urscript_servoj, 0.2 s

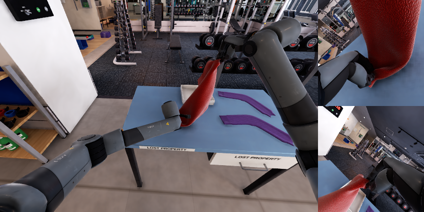R joints 52 45 -15 97 47 -69 17, 724 -209 1195, 42 15 -89, 85 29 45, 0, tips 16 34 123, 24 50 125, 6 48 125, -13 48 121. L joints 52 19 -62 74 21 -67 67, 666 -20 818, 0 -1 -100, -100 1 0, 1, tips 18 -44 119, 25 -61 123, 6 -61 123, -14 -59 121. Torso joints 640. Base. Camera 132 9 1403, 75 8 -66, 10 -99 0
servoj([0.9100, 0.7819, -0.2599, 1.6973, 0.8153, -1.1994, 0.3042]) # right
rq_move(255) # right
set_thumb([0.016, 0.034, 0.123]) # right
set_index([0.024, 0.050, 0.125]) # right
set_middle([0.006, 0.048, 0.125]) # right
set_ring([-0.013, 0.048, 0.121]) # right
servoj([0.9032, 0.3328, -1.0868, 1.2963, 0.3642, -1.1643, 1.1728]) # left
rq_move(253) # left
set_thumb([0.018, -0.044, 0.119]) # left
set_index([0.025, -0.061, 0.123]) # left
set_middle([0.006, -0.061, 0.123]) # left
set_ring([-0.014, -0.059, 0.121]) # left
set_torso([0.640])
set_base([0.000, 0.000, 0.0000])

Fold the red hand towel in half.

servoj([0.9127, 0.7787, -0.2663, 1.6890, 0.8066, -1.1996, 0.3110]) # right
set_thumb([0.021, 0.070, 0.106]) # right
set_index([0.022, 0.027, 0.113]) # right
set_middle([0.006, 0.037, 0.119]) # right
set_ring([-0.012, 0.048, 0.120]) # right
servoj([0.9055, 0.3389, -1.0806, 1.3004, 0.3804, -1.1743, 1.1605]) # left
rq_move(255) # left
set_thumb([0.020, -0.064, 0.109]) # left
set_index([0.024, -0.043, 0.117]) # left
set_middle([0.006, -0.053, 0.120]) # left
set_ring([-0.014, -0.058, 0.121]) # left
set_base([0.000, 0.000, 0.0001])
